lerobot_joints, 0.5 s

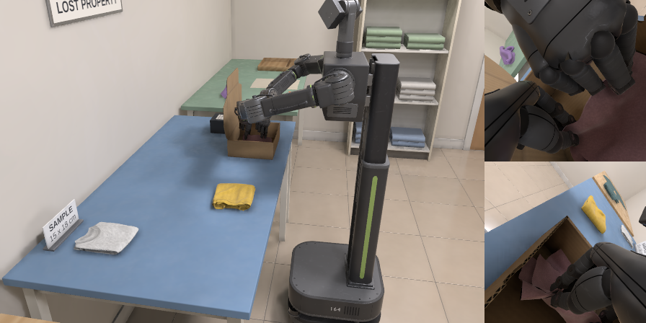R joints 68 65 -98 120 88 -37 -46, 388 -161 72, 13 0 -99, 0 100 0, 0, tips 12 29 106, 21 39 105, 4 40 106, -8 36 47, -18 35 43. L joints 74 4 -101 76 82 -38 -20, 473 -161 67, 13 0 -99, 1 100 0, 0, tips 11 -29 105, 21 -40 105, 5 -42 107, -9 -36 47, -18 -35 43. Torso joints 756. Base. Camera 154 1710 821, 16 -89 -42, -98 -17 -1
{"right_j1.pos": 68.4, "right_j2.pos": 65.1, "right_j3.pos": -98.0, "right_j4.pos": 120.0, "right_j5.pos": 88.0, "right_j6.pos": -37.3, "right_j7.pos": -45.7, "right_grip.pos": 0, "right_thumb_x.pos": 12.1, "right_thumb_y.pos": 29.3, "right_thumb_z.pos": 105.7, "right_index_x.pos": 20.5, "right_index_y.pos": 38.9, "right_index_z.pos": 104.5, "right_middle_x.pos": 4.1, "right_middle_y.pos": 39.6, "right_middle_z.pos": 106.0, "right_ring_x.pos": -8.3, "right_ring_y.pos": 35.9, "right_ring_z.pos": 46.9, "right_little_x.pos": -18.2, "right_little_y.pos": 35.2, "right_little_z.pos": 43.0, "left_j1.pos": 74.1, "left_j2.pos": 3.6, "left_j3.pos": -100.8, "left_j4.pos": 76.2, "left_j5.pos": 81.9, "left_j6.pos": -37.8, "left_j7.pos": -20.3, "left_grip.pos": 0, "left_thumb_x.pos": 11.2, "left_thumb_y.pos": -29.2, "left_thumb_z.pos": 105.5, "left_index_x.pos": 20.8, "left_index_y.pos": -39.7, "left_index_z.pos": 104.7, "left_middle_x.pos": 4.6, "left_middle_y.pos": -42.4, "left_middle_z.pos": 107.0, "left_ring_x.pos": -8.8, "left_ring_y.pos": -35.8, "left_ring_z.pos": 46.7, "left_little_x.pos": -18.4, "left_little_y.pos": -34.9, "left_little_z.pos": 42.7, "t1.pos": 755.7, "forward.pos": 0.0, "left.pos": 0.0, "turn_left.pos": 0.0}

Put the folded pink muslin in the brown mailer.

{"right_j1.pos": 65.2, "right_j2.pos": 67.6, "right_j3.pos": -98.1, "right_j4.pos": 116.1, "right_j5.pos": 93.4, "right_j6.pos": -35.6, "right_j7.pos": -55.9, "right_grip.pos": 0, "right_thumb_x.pos": 13.7, "right_thumb_y.pos": 47.4, "right_thumb_z.pos": 99.1, "right_index_x.pos": 17.9, "right_index_y.pos": 33.1, "right_index_z.pos": 102.1, "right_middle_x.pos": 3.8, "right_middle_y.pos": 32.7, "right_middle_z.pos": 101.9, "right_ring_x.pos": -8.5, "right_ring_y.pos": 35.9, "right_ring_z.pos": 46.7, "right_little_x.pos": -17.9, "right_little_y.pos": 35.3, "right_little_z.pos": 43.1, "left_j1.pos": 71.0, "left_j2.pos": -3.0, "left_j3.pos": -100.3, "left_j4.pos": 66.8, "left_j5.pos": 83.5, "left_j6.pos": -37.8, "left_j7.pos": -24.2, "left_grip.pos": 0, "left_thumb_x.pos": 14.2, "left_thumb_y.pos": -48.2, "left_thumb_z.pos": 99.3, "left_index_x.pos": 17.8, "left_index_y.pos": -32.4, "left_index_z.pos": 101.9, "left_middle_x.pos": 4.3, "left_middle_y.pos": -32.2, "left_middle_z.pos": 101.3, "left_ring_x.pos": -9.0, "left_ring_y.pos": -36.0, "left_ring_z.pos": 46.4, "left_little_x.pos": -17.8, "left_little_y.pos": -34.0, "left_little_z.pos": 43.6, "t1.pos": 755.6, "forward.pos": -0.1, "left.pos": 0.0, "turn_left.pos": 0.0}
